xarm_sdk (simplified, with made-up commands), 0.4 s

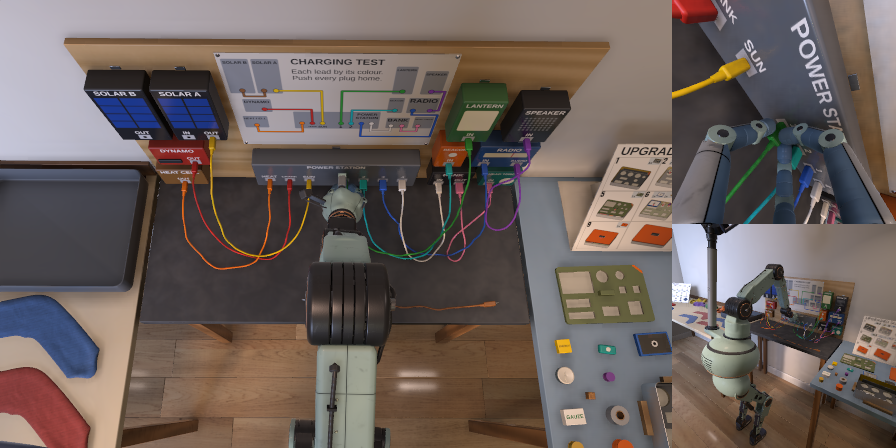R 665 50 854, 82 4 -57, 36 -81 46, 13, tips 0 -19 146, 2 1 138, -18 11 146. Base. Camera 178 31 1877, 35 2 -94, 9 -100 1
arm.set_servo_cartesian([665.4, 50.1, 853.8, 141.0, -42.5, 52.9])
arm.set_gripper_position(75)
arm.move_thumb(0.0, -19.4, 145.6)
arm.move_index(2.1, 1.2, 138.5)
arm.move_middle(-17.8, 11.2, 145.9)
base.move(0.0, 0.0, 0.0)

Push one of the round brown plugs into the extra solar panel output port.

arm.set_servo_cartesian([652.7, 49.0, 861.8, 140.9, -42.6, 56.1])
arm.set_gripper_position(156)
arm.move_thumb(0.0, -21.8, 146.1)
arm.move_index(17.4, 9.8, 145.7)
arm.move_middle(-19.3, 11.4, 146.4)
base.move(-0.2, 0.0, 0.0)
